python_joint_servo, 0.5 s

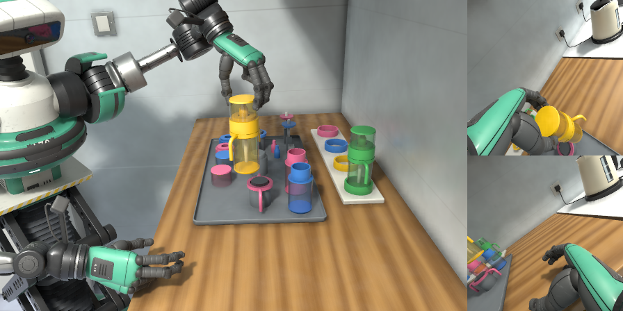R joints 68 49 -79 105 -136 9 -80, 549 23 47, -2 94 -34, 100 3 0, 74, tips 15 2 124, 24 91 125, 6 92 125, -10 40 66, -21 39 60. L joints 136 56 -98 98 84 -85 50, 564 261 289, 1 0 -100, -98 -18 -1, 50, tips 15 -14 124, 24 -81 126, 6 -79 125, -10 -43 56, -22 -42 51. Torso joints 199. Base. Camera 1083 -321 516, -63 66 -41, 74 67 -5
right.servo_j([1.186, 0.851, -1.375, 1.839, -2.370, 0.153, -1.394])
right.gripper.move(0.074)
right.move_thumb(0.015, 0.002, 0.124)
right.move_index(0.024, 0.091, 0.125)
right.move_middle(0.006, 0.092, 0.125)
right.move_ring(-0.010, 0.040, 0.066)
right.move_little(-0.021, 0.039, 0.060)
left.servo_j([2.377, 0.986, -1.719, 1.702, 1.458, -1.481, 0.881])
left.gripper.move(0.050)
left.move_thumb(0.015, -0.014, 0.124)
left.move_index(0.024, -0.081, 0.126)
left.move_middle(0.006, -0.079, 0.125)
left.move_ring(-0.010, -0.043, 0.056)
left.move_little(-0.022, -0.042, 0.051)
torso.move(0.199)
base.move(0.000, 0.000, 0.000)

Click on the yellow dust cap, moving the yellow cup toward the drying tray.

right.servo_j([1.186, 0.852, -1.375, 1.841, -2.370, 0.154, -1.394])
right.move_thumb(0.015, 0.003, 0.124)
right.move_middle(0.006, 0.091, 0.125)
left.servo_j([2.387, 1.080, -1.762, 1.511, 1.382, -1.492, 0.760])
left.gripper.move(0.035)
left.move_thumb(0.017, -0.039, 0.120)
left.move_index(0.023, -0.068, 0.124)
left.move_middle(0.006, -0.068, 0.122)
left.move_ring(-0.010, -0.042, 0.056)
